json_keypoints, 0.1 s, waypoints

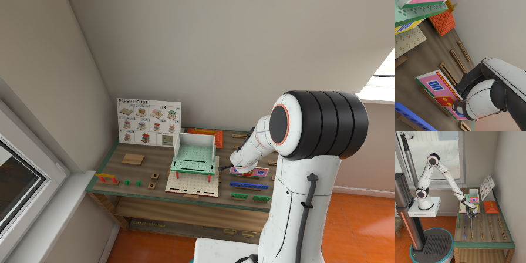R 562 -61 841, 0 -43 -90, 100 0 0, 1, tips 21 57 177, 34 79 178, 9 78 178, -14 57 87, -30 57 78. Base. Camera 23 165 1615, 71 8 -70, 11 -99 0
{"arm": {"points": [562.4, -9.6, 949.4, 551.9, -61.0, 841.0, 572.5, -61.0, 841.0], "thumb": [21.2, 56.6, 176.6], "index": [33.8, 78.7, 177.7], "middle": [9.2, 78.4, 177.9], "ring": [-14.1, 56.9, 87.5], "little": [-29.9, 56.9, 78.4]}, "base": [0.0, 0.0, 0.000]}

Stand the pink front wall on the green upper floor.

{"arm": {"points": [561.9, -10.4, 951.5, 551.9, -60.9, 842.6, 572.4, -60.7, 842.6], "thumb": [23.2, 76.0, 169.9], "index": [31.9, 70.3, 174.8], "middle": [8.3, 68.8, 173.8], "ring": [-14.1, 58.0, 83.6], "little": [-29.9, 57.8, 75.5]}, "base": [0.4, -0.6, 0.001]}
